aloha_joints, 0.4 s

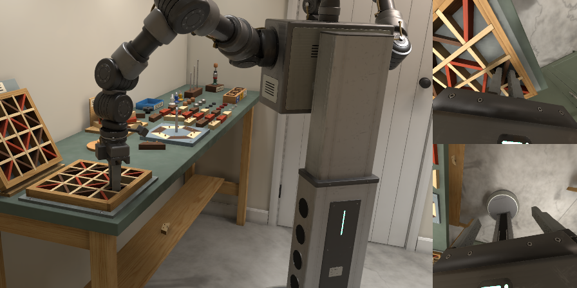R joints 134 21 -99 129 -68 36 -158, 366 -120 303, 0 0 -100, 0 -100 0, 110. L joints 62 142 -120 105 -39 10 153, -122 666 39, 0 0 -100, -98 -21 0, 15. Torso joints 771. Base. Camera -1222 738 505, 91 -28 -30, -28 -96 5
[1.086, 2.484, -2.095, 1.829, -0.685, 0.178, 2.676, 0.14, 2.342, 0.363, -1.725, 2.256, -1.179, 0.630, -2.749, 1.00, 0.771, 0.000, 0.000, 0.000]

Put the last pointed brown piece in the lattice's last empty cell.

[1.029, 2.515, -2.036, 1.852, -0.702, 0.219, 2.683, 0.14, 2.342, 0.362, -1.725, 2.255, -1.179, 0.631, -2.748, 1.00, 0.771, 0.000, 0.000, 0.000]
